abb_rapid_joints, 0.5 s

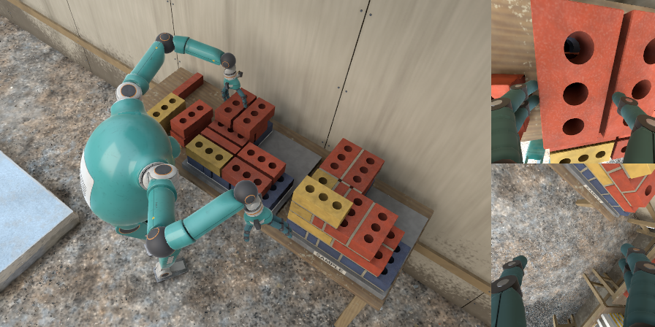R joints 101 134 -60 105 -78 97 -155, 308 -596 467, 26 -26 -93, 85 -39 35, 126, tips 0 -75 146, 12 74 147, -12 74 147. L joints 108 71 -86 92 -74 71 -20, 558 221 244, 9 -18 -98, 45 -87 20, 103, tips 0 64 145, 12 -56 148, -12 -56 148. Torso joints 436. Base. Camera -60 -1108 1704, 28 53 -80, 91 -42 4
T_ROB_R: MoveAbsJ [101.5,133.8,-59.8,104.8,-78.5,97.3,-154.9], vmax, fine, tool0;
T_ROB_R: g_MoveTo 126.1;
T_ROB_R: Set_thumb [0.0,-74.9,145.6];
T_ROB_R: Set_index [11.5,73.6,146.7];
T_ROB_R: Set_middle [-11.5,73.6,146.7];
T_ROB_L: MoveAbsJ [108.1,70.8,-86.3,92.4,-74.4,71.4,-19.6], vmax, fine, tool0;
T_ROB_L: g_MoveTo 103.3;
T_ROB_L: Set_thumb [0.0,64.5,145.3];
T_ROB_L: Set_index [11.5,-55.9,148.1];
T_ROB_L: Set_middle [-11.5,-56.0,148.0];
Set_torso [435.7];
Set_base [0.0,0.0,0.0];

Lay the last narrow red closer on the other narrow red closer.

T_ROB_L: MoveAbsJ [108.2,70.8,-86.3,92.3,-74.4,71.6,-19.6], vmax, fine, tool0;
T_ROB_L: g_MoveTo 110.6;
T_ROB_L: Set_thumb [0.0,64.5,145.2];
T_ROB_L: Set_index [11.5,-63.5,146.6];
T_ROB_L: Set_middle [-11.5,-63.1,146.4];
Set_base [-0.1,0.1,0.0];
